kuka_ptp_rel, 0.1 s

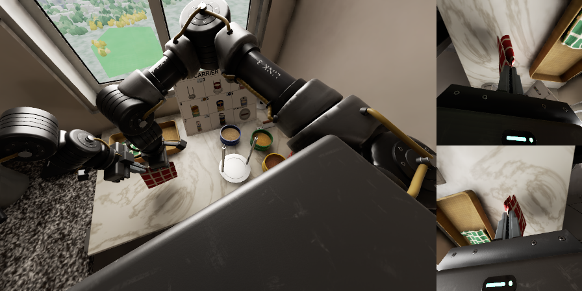R joints 100 -5 -106 107 -72 2 123, 415 19 147, 6 -1 -100, -97 21 -7, 3. L joints 97 30 -108 121 -55 -1 77, 434 106 150, -1 -33 -94, 97 -21 7, 3. Torso joints 848. Base. Camera 109 -33 645, 47 -27 -84, -50 -87 0

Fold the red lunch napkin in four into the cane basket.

R: PTP_REL {A1 1.08, A2 0.59, A3 -0.61, A4 -2.79, A5 -0.16, A6 0.75, A7 -3.64}
R: GRIP(1.7)
L: PTP_REL {A1 0.66, A2 -0.97, A3 0.35, A4 -3.51, A5 0.16, A6 1.14, A7 -2.08}
L: GRIP(1.6)
SET_torso({t1 -1.8})
